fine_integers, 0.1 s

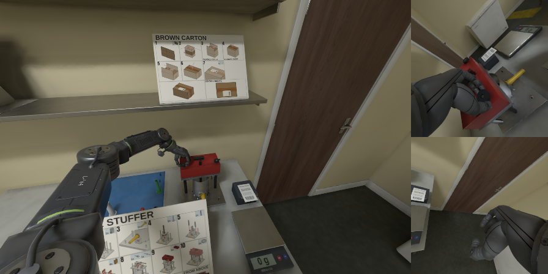R 494 -270 508, 0 0 -100, 100 0 0, 17, tips 14 19 90, 14 60 91, 5 37 63, -9 34 55, -18 33 50. L 572 441 256, -1 1 -100, -62 78 1, 25, tips 17 -20 105, 21 -58 105, 6 -57 105, -8 -34 50, -18 -33 46. Base. Head 30 31. Camera 133 45 784, 74 43 -52, 50 -87 0
49409,-26974,50833,-22177,-22237,13,1665,1367,1892,9043,1393,5974,9123,504,3660,6256,-867,3401,5539,-1800,3264,5024,57225,44094,25561,10365,-29594,-168,2458,1739,-2041,10451,2064,-5776,10523,591,-5742,10525,-766,-3359,5039,-1779,-3272,4586,0,0,0,5222,5484

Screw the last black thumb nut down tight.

49297,-26931,50854,-22180,-22237,15,1643,1372,1876,9050,1387,5983,9127,504,3667,6294,-873,3411,5602,-1784,3264,5057,57167,44179,25633,17370,-26123,-108,2919,1534,-1738,10452,2015,-6025,10525,596,-6094,10526,-743,-3364,5024,-1718,-3267,4528,0,0,0,5200,5488
